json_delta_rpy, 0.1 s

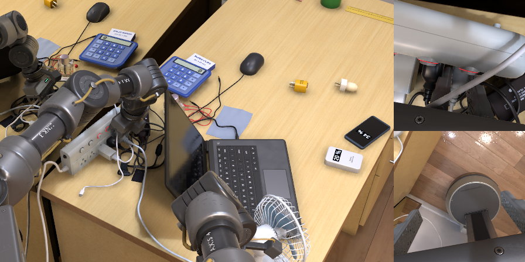R 455 40 297, 0 0 -100, 0 -100 0, 110. L 429 761 26, -20 27 -94, 80 60 0, 20. Camera 180 -559 1337, 24 68 -69, 95 -31 3

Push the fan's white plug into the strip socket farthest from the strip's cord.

{"left": {"position": {"x": 1.8, "y": -1.6, "z": 0.1}, "rotation": {"roll": -0.1, "pitch": 0.0, "yaw": -0.5}, "grip": 0.00}}
